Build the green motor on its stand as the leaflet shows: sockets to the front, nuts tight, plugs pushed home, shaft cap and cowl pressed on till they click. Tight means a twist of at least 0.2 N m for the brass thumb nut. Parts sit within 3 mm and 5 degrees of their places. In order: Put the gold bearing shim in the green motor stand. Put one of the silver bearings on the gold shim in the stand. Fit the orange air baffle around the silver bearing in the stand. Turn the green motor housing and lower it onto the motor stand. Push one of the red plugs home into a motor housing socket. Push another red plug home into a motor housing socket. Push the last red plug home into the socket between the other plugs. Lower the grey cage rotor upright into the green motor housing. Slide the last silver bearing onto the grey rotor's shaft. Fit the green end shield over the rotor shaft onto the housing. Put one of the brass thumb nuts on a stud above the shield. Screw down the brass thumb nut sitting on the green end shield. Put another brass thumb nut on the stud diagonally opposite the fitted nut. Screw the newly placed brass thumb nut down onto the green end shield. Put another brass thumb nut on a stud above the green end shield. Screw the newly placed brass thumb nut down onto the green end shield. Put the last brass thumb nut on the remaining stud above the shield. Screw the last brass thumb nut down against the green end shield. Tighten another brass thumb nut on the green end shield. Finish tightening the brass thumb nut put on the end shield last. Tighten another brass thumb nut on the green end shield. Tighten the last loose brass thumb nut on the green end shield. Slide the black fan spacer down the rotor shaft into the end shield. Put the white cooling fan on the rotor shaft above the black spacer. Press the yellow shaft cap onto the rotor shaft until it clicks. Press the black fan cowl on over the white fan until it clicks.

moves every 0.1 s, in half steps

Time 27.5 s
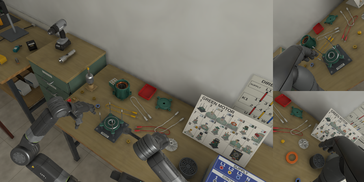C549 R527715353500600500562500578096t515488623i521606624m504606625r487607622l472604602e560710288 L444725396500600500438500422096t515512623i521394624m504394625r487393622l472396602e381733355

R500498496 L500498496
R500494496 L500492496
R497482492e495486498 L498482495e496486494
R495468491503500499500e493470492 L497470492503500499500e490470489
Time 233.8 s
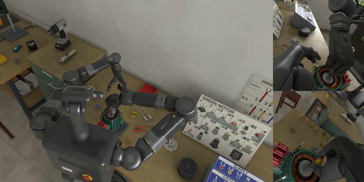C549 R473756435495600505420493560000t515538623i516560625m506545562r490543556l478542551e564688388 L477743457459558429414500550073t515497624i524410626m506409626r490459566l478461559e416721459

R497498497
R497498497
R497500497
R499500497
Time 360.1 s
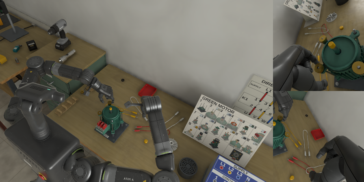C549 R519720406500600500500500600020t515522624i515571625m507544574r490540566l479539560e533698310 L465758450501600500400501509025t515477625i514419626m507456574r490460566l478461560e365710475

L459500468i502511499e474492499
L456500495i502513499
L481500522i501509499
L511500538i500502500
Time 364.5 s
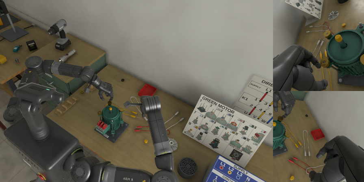C549 R518720406500600500500500600020t515522624i515571625m507544574r490540566l479539560e533698310 L466759457500600500400500509019t515477625i515429625m507456574r490460566l478461560e364709475

L514498480i499497500
L484496462i500501500
L470496456
L467498457
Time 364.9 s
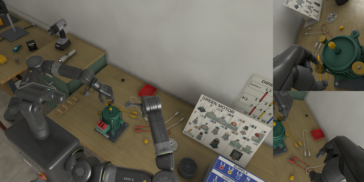C549 R519720406500600500500500600020t515522624i515571625m507544574r490540566l479539560e533698310 L465758450501600500400501509024t515477625i514419626m507456574r490460566l478461560e365709475

L459500470i502511499
L457500494i502513499
L479500521i501510499e478496499
L509500537i500502500
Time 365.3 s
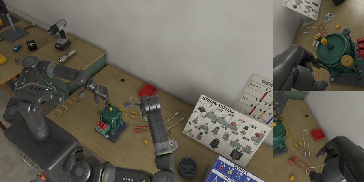C549 R518720406500600500500500600020t515522624i515571625m507544574r490540566l479539560e533698310 L459758450501600500400501509018t515477625i516433625m507456574r490460566l478461560e359709475

L526498545i500498500
L528498541i499494501
L536500527i498489502
L538500504i498488502
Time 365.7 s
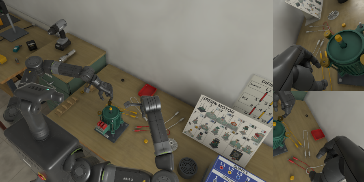C549 R518720406500600500500500600020t515522624i515571625m507544574r490540566l479539560e533698310 L466759457500600500400500509019t515477625i515429626m507456574r490460566l478461560e364709475

L514498480i499497500
L484496462i500501500
L470496456
L470498456e487490499
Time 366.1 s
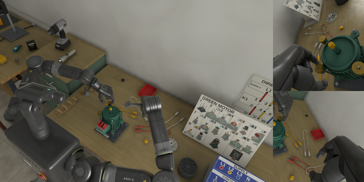C549 R519720406500600500500500600020t515522624i515571625m507544574r490540566l479539560e533698310 L465758450501600500400501509024t515477625i513419626m507456574r490460566l478461560e365709475

L477500468i502511499
Li502513498
Li501509498
Li501503499
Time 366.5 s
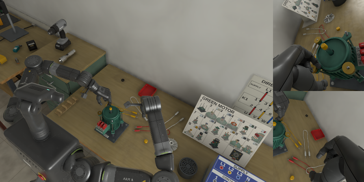C549 R518720406500600500500500600020t515522624i515571625m507544574r490540566l479539560e533698310 L463759447501600500400501509018t515477625i516433624m507456574r490460566l478461560e364708475

Li500498501
Li499496501
L487498499i499496501
L471498502i499496501
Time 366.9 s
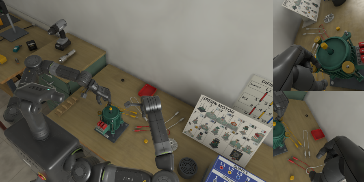C549 R519720406500600500500500600020t515522624i515571625m507544574r490540566l479539560e533698310 L461759447501600500400501509019t515477625i515430625m507456574r490460566l478461560e363708475

L475498513i500497501
L498498528i500499500
L519498541i500501500
L526500549
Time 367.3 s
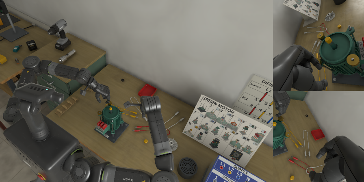C549 R518720406500600500500500600020t515522624i515571625m507544574r490540566l479539560e533698310 L461758453501600500400501510015t515477625i517438624m507456574r490460566l478461560e361709475

L532500541i498492501
L540500518i498488502
L529500489i499492501e531490499
L499498469i500499500
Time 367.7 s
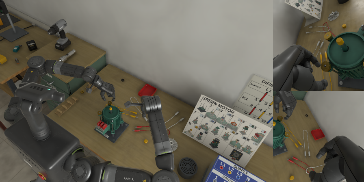C549 R519720407500600500500500600020t515522624i515571625m507544574r490540566l479539560e533698310 L468759455500600500400500510020t515477625i515427626m507456574r490460566l478461560e366709475

L475496458i500502500
L468496455
L465498462i502508499
L455500482i502513499
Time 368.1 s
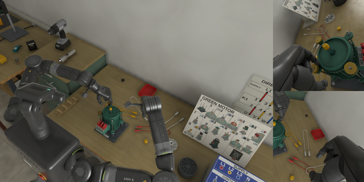C549 R519720406500600500500500600020t515522624i515571625m507544574r490540566l479539560e533698310 L462758447501600500400501509022t515477625i515424626m507456574r490460566l478461560e363708475

L466500507i502514498
L496500529i501506499
L520498542i500499500
L528498545
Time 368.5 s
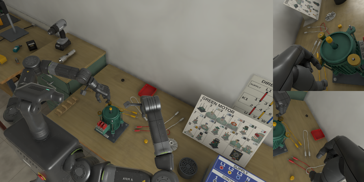C549 R518720406500600500500500600020t515522624i515571625m507544574r490540566l479539560e533698310 L461758453501600500400501509015t515477625i517438623m507456574r490460566l478461560e361709475

L532500536i498492502e522498501
L539500516i498488502
L526500490i498491501
L498496471i500498500
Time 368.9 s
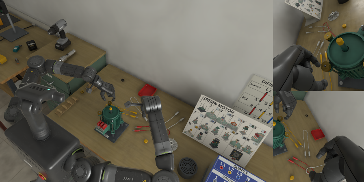C549 R519720406500600500500500600020t515522624i515571625m507544574r490540566l479539560e533698310 L467759455500600500400500510020t515477625i515427626m507456574r490460566l478461560e366709475

L475496458i500502500
L468496455
L464500459i502508499
L455500482i502513499
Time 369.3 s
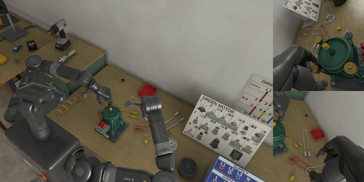C549 R519720406500600500500500600020t515522624i515571625m507544574r490540566l479539560e533698310 L462758447501600500400501509022t515477625i515425626m507456574r490460566l478461560e363708475

L465500508i502513499
L498500530
L522498543i500499500e515498500
L529498544
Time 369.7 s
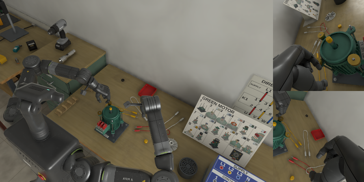C549 R518720406500600500500500600020t515522624i515571625m507544574r490540566l479539560e533698310 L461758454500600500400500509015t515477625i517439624m507456574r490460566l478461560e361708475

L530498536i498491501
L539500516i498488502
L526500490i498491501
L498498471i500498500
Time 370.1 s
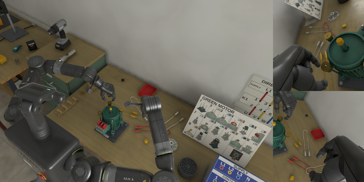C549 R519720406500600500500500600020t515522624i515571625m507544574r490540566l479539560e533698310 L468759455500600500400500510020t515477625i515427625m507456574r490460566l478461560e367709475

L475496458i500502500
L468496455
L463498461i502508500
L455500482i502513499e468496499
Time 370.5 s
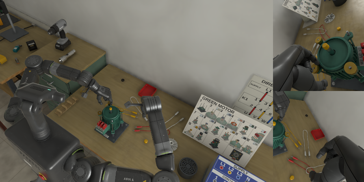C549 R519720406500600500500500600020t515522624i515571625m507544574r490540566l479539560e533698310 L462758447501600500400501509022t515477625i515423626m507456574r490460566l478461560e363708475

L466500507i502513499e472498498
L496500529i501507499e494498499
L520500542i499500500
L528500545i499497500
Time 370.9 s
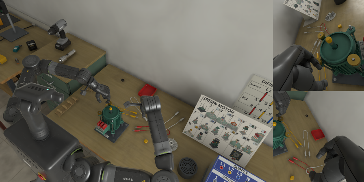C549 R518720406500600500500500600020t515522624i515571625m507544574r490540566l479539560e533698310 L461758453501600500400501509014t515477625i517439624m507456574r490460566l478461560e361708475

L531498538i499491501
L538498517i498487502
L526498490
L496498470i500499500
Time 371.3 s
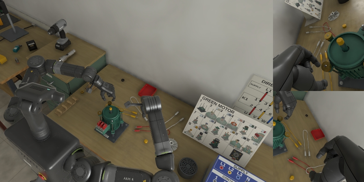C549 R519720406500600500500500600020t515522624i515571625m507544574r490540566l479539560e533698310 L468759456500600500400500510020t515477625i515427625m507456574r490460566l478461560e366708475

L473496457i500502500
L468496455
L465498460i502509500
L456500480i503514499e468492499
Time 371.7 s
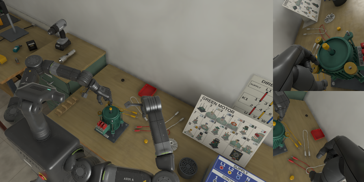C549 R519720406500600500500500600020t515522624i515571625m507544574r490540566l479539560e533698310 L462758447501600500400501509022t515477625i515424626m507456574r490460566l478461560e364708475

L465500508i502513499
L495500531
L520500542i500499500
L529500544i499497500
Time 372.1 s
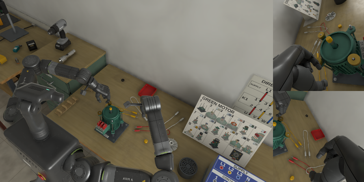C549 R518720406500600500500500600020t515522624i515571625m507544574r490540566l479539560e533698310 L461758453501600500400501509015t515477625i517439624m507456574r490460566l478461560e361708475

L532498536i499492501
L538498517i498487502
L526498490i499494501
L499498469i500499500
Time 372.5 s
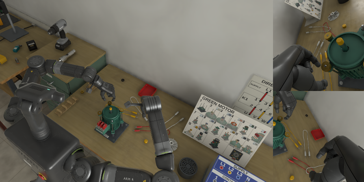C549 R519720406500600500500500600020t515522624i515571625m507544574r490540566l479539560e533698310 L468759456500600500400500510020t515477625i515427625m507456574r490460566l478461560e366708475

L475496458i500502500
L468496455e483488499
L463498461i501508500e478490499
L454500479i502514499e468496499
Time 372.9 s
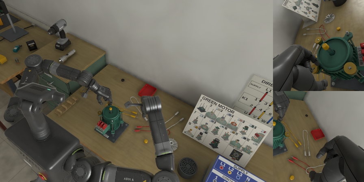C549 R519720406500600500500500600020t515522624i515571625m507544574r490540566l479539560e533698310 L462758447501600500400501509021t515477625i515426626m507456574r490460566l478461560e364707475

L465500508i501511499
L497500531i501505499
L522500543i500499500
L529500544i500497500
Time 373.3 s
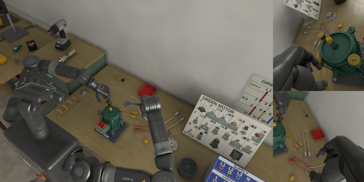C549 R518720406500600500500500600020t515522624i515571625m507544574r490540566l479539560e533698310 L461758454500600500400500509015t515477625i517439624m507456574r490460566l478461560e361708475

L530498536i498491502
L539498516i498487502
L526498490
L498498471i500499500e503490499
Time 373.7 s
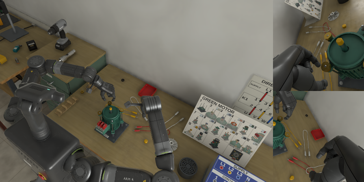C549 R519720406500600500500500600020t515522624i515571625m507544574r490540566l479539560e533698310 L468759455500600500400500510020t515477625i515427625m507456574r490460566l478461560e367708475

L475496458i500501500e487488499
L468496455i500502500e483488499
L463500461i501508499
L455500482i502513499
